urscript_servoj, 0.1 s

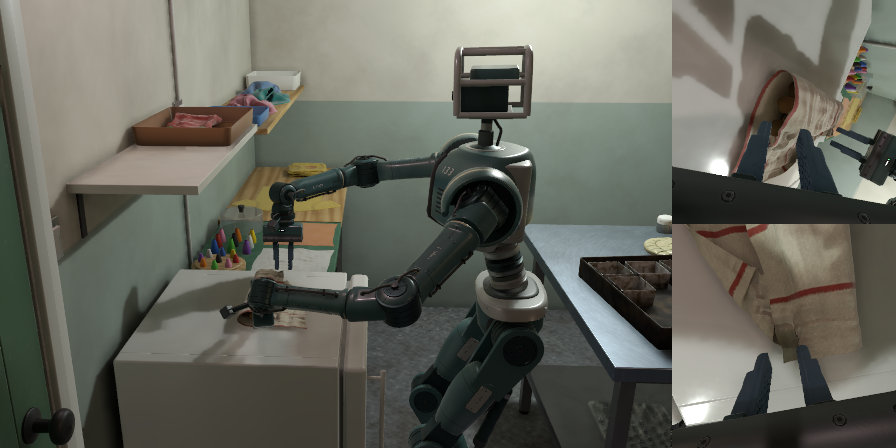R joints 81 14 -86 61 -93 82 132, 567 -50 60, -1 13 -99, 100 9 0, 27. L joints 50 48 -52 70 116 -62 17, 571 227 50, 25 -78 -58, 18 -55 82, 27. Torso joints 406. Base. Camera 203 1672 773, 12 -94 -32, -99 -12 0
servoj([1.4084, 0.2393, -1.4982, 1.0681, -1.6310, 1.4394, 2.2972]) # right
rq_move(192) # right
servoj([0.8673, 0.8317, -0.9117, 1.2274, 2.0159, -1.0816, 0.2968]) # left
rq_move(193) # left
set_torso([0.406])
set_base([0.000, 0.000, 0.0000])

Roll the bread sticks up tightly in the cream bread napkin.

servoj([1.4141, 0.2881, -1.4693, 1.1211, -1.6048, 1.4379, 2.2967]) # right
servoj([0.8698, 0.8643, -0.8964, 1.2397, 2.0235, -1.1123, 0.2727]) # left
set_base([0.000, 0.000, -0.0005])
